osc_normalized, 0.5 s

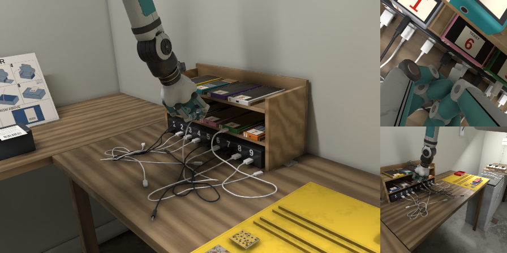R 663 108 109, 45 13 -88, -9 -98 -19, 9, tips 0 -6 134, -21 7 90, 12 15 131, 12 1 116, 10 -10 115. Base. Camera 165 -793 459, 45 83 -34, 86 -50 -7

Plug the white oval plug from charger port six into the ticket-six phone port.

[0.036, 0.004, -0.171, 0.000, 0.000, 0.000, 1.00, 0.000, 0.000, 0.000, 0.000, 0.000, 0.000, 0.000, 0.000, 0.000, 0.000, 0.000, 0.000, 0.000, 0.000, 0.000, 0.000, 0.000, 0.000]
